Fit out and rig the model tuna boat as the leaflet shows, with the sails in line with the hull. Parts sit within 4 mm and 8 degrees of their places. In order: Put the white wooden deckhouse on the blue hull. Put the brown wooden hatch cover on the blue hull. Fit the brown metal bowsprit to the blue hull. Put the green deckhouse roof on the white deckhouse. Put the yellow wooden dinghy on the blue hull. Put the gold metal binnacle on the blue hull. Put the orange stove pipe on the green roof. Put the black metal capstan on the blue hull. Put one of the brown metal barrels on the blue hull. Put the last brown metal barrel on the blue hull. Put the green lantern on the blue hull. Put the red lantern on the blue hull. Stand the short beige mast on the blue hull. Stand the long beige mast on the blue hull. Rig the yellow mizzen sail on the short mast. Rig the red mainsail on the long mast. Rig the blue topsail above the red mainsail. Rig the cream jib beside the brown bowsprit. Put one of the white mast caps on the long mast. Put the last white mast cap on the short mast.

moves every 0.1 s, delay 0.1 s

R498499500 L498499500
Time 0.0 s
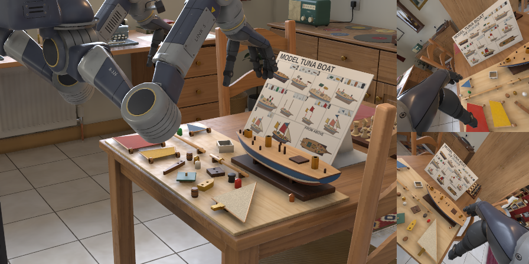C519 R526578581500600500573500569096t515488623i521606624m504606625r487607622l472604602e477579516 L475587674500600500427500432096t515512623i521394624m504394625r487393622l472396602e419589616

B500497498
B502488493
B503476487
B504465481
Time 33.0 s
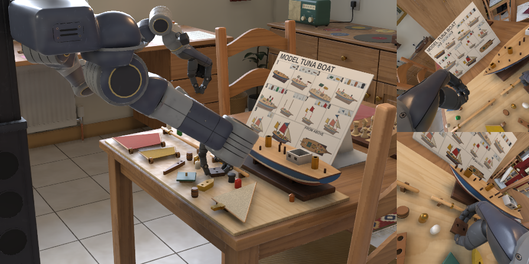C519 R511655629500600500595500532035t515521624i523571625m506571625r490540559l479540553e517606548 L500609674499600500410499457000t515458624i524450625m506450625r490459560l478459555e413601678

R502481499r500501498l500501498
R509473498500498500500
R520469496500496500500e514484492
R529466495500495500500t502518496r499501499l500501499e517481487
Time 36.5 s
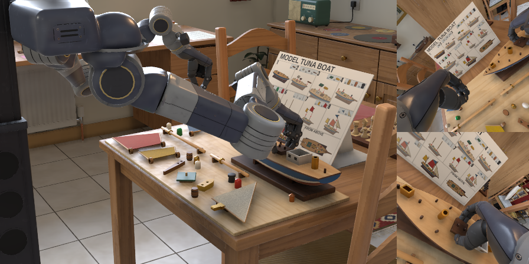C519 R556637623502600498584499554035t515521624i524571625m506571625r490542556l478541551e528594531 L500609674499600500410499457000t515458624i524450625m506450625r490459560l478459555e413601679

Rt500498500i500502500m500502500r500499500
Rt500497500i500503500m500503500
Rt500496500i500504500m500504500
Rt500495500
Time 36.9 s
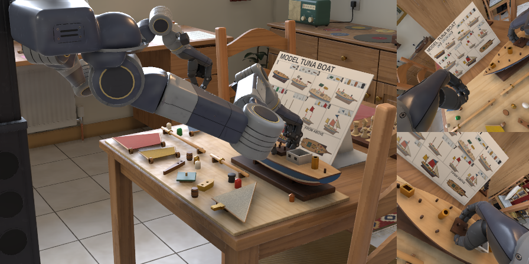C519 R556637623502600498584499554040t515520624i524575626m506575626r490542556l478541551e528594531 L500609674499600500410499457000t515458624i524450625m506450625r490459560l478459555e413601679

Rt500495500
Rt500495500
hold
hold
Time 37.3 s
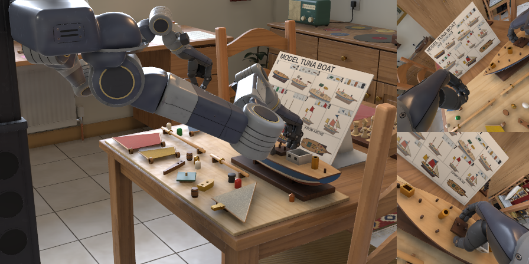C519 R556637623502600498584499554047t515515624i524577626m506577626r490542556l478541551e528594531 L500609674499600500410499457000t515458624i524450625m506450625r490459560l478459555e413601679

hold
R500492499 L489494501501502496500
R500484500t499499500i499500500e504490502 L477488503503503492500
R498477500t500501500m500501500r500499502l500500502e505487502 L466484505504505489500
R496476500500498500500i500499500m500500499r500498510l501498509e504488502 L459481507505506487500
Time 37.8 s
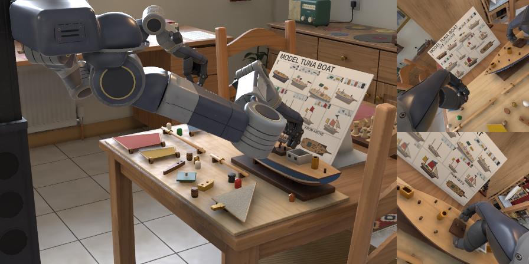C519 R556634623502600498584499554048t515513624i524577625m506577626r490542556l478541551e529592531 L496607675505600502409505459000t515458624i524450625m506450625r490459560l478459555e408604678

R489482502500492500500t500503500i501500500r500499507l501498506 L458480507506507486500
R481490504500486500500t500503500i501499500m500499500r500500507l501499506 L461481507505506487500
R478495505500483500500t500505500i500498500m500498500r500500502l500500502 L468486505504505489500
R477498506500481500500t500502500r500500502 L477490503503504492500
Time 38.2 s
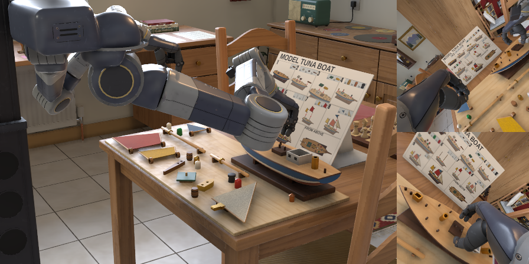C519 R552627625503600499578499563046t515516624i524577626m506577625r490540564l479539558e530589530 L479599679526596508409527469000t515458624i524450625m506450625r490459560l478459555e389613668

R476500506500481501500t500505500i500497500m500498500r500501500 L489494501
R475500506500481501500t500501500i500499500m500500501r500500501e500500497 L496498500
R475500506500481500500t500505500i500497500m500498500r500500499e501499498
R476500506500481500500t499500500i500499500m500499500r500499500 L500500499500500500500
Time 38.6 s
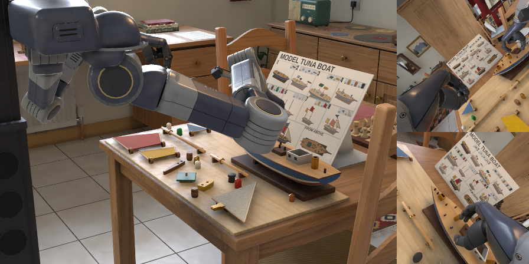C519 R541627628502600499557500582039t515520624i524574625m506575625r490540566l478539559e530590529 L473596680533594510410534473000t515458624i524450625m506450625r490459560l478459555e385617663

R475500505500481501500t500499500i500501500r501500500
R475500505500481501500t500499500i500501500m500499500r500500501
R476502506500481501500
R477503506500482501500i500499500
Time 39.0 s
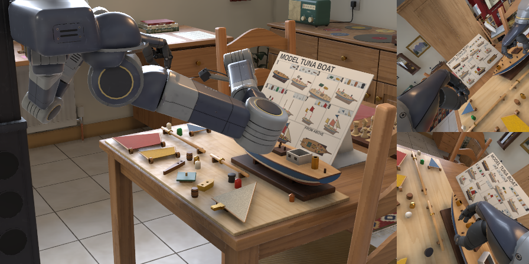C519 R531627631502600499531500595038t515520624i524574626m506574625r490540566l479539559e530590529 L474596680533594510410534473000t515458624i524450625m506450625r490459560l478459555e385617663

R477503506500482501500t500505499i500497499m500498499r500500499e499500505
R476504505501481500500t500502500i500498500m500498500r500500499e499499506
R476505505501481500500t500505500i500498500m500498500
R476505505500481501500t500500501
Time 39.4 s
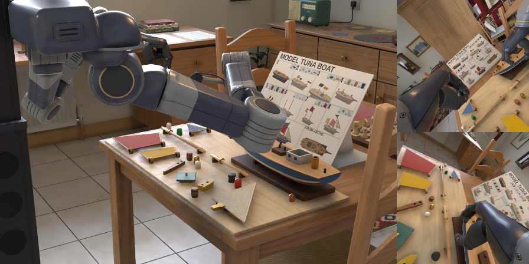C519 R521629634502600500503500600033t515523624i524572625m506572625r490540566l478539559e529591531 L474596680533594510410534473000t515458624i524450625m506450625r490459560l478459555e385617663

R477506506500481501500t500504500i500498500m500498500
R478507505500482500500t500499500i500501500m500501500
R477508505500482500500i500499500m500499500
R477508505500481501500t500500499m500500501
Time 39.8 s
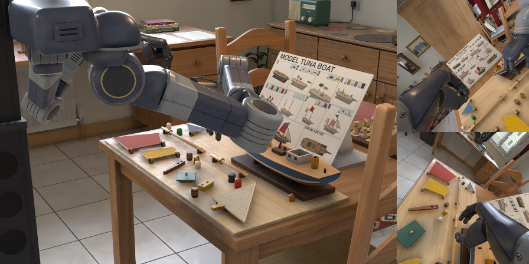C519 R510632637502600500474500597030t515525624i524570625m506570625r490540566l478539559e528592536 L474596680533594510410534473000t515458624i524450625m506450625r490459560l478459555e385617663

R477509505500481501500t500501500i500498500m500498500
R478509505500481500500t500499500i500501500m500500499
R478509505500481500500t500504500i500498500m500498499e495501518
R477510505500481500500t500502500m500498500e495500518
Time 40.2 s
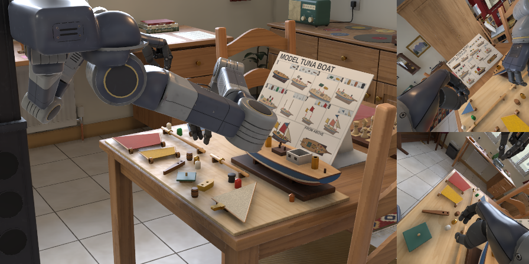C519 R501636639501600500448501585029t515525624i524569625m506569625r490540566l478539559e526594543 L474596680533594510410534473000t515458624i524450625m506450625r490459560l478459555e385617663

R478510505500481500500t500504499
R478510505500482501500t500500501i500498500
R478510505500482501500t500502500
R479511504500483500500t501508498i499496499m500497499r500501498l500500498
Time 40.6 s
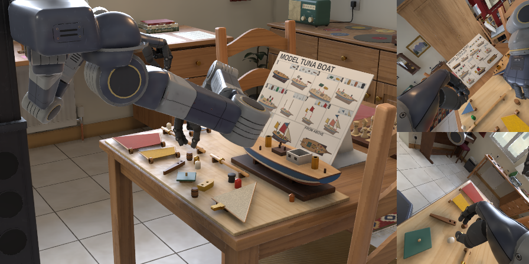C519 R491640642500600500426501567024t515528624i524567625m506568625r490540566l478539559e523595551 L473596680533594510410534473000t515458624i524450625m506450625r490459560l478459555e385617663

R486514502500488500500t500499500i500499500m500499500r500500501l500499500
R493516500i500501500r500500501
R498511499501499500500t499495501
hold
